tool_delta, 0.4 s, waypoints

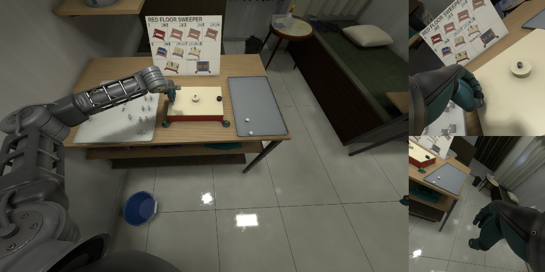R 498 367 -10, 0 100 0, 20 0 98, 36, tips 15 21 124, 24 72 126, 6 72 125, -10 41 66. L -167 527 512, 0 100 -1, 2 -1 -100, 18, tips 17 -31 124, 24 -63 125, 5 -65 125, -10 -40 61. Base. Head 29 61. Camera 1443, 0 88 48, 100 0 0

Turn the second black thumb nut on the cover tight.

R500500500500500500501t500499500i500500500m500501500r500500500 L500500500501501584485t499477492i498512496m500512495r500499496 B500500500
